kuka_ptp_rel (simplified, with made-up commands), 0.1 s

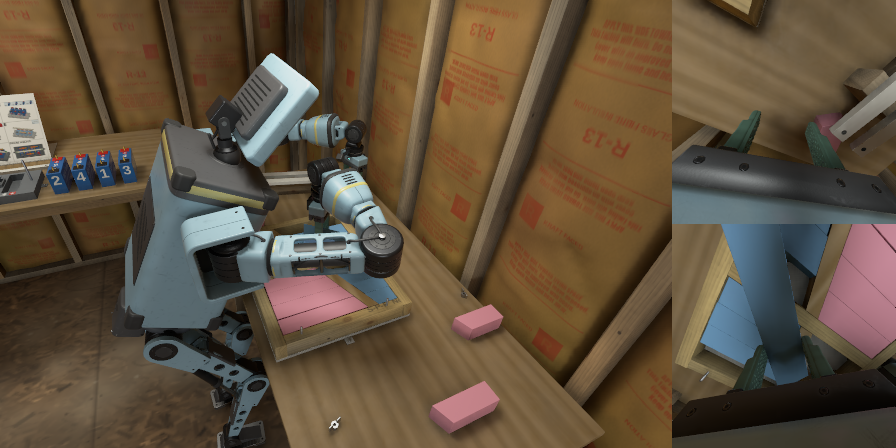R joints 120 29 -79 126 100 -99 -39, 355 -83 140, 0 0 -100, -67 -74 0, 49. L joints 116 32 -82 74 87 -97 54, 610 224 101, 0 0 -100, -22 98 0, 63. Torso joints 401. Base. Camera -6 -926 843, 35 73 -59, 91 -41 4

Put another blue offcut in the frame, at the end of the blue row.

R: PTP_REL {A1 0.12, A2 -5.09, A3 -0.19, A4 -2.48, A5 -0.45, A6 0.26, A7 -4.94}
R: GRIP(46.6)
L: PTP_REL {A1 0.16, A2 1.01, A3 0.02, A4 -2.07, A5 -0.24, A6 0.19, A7 -3.34}
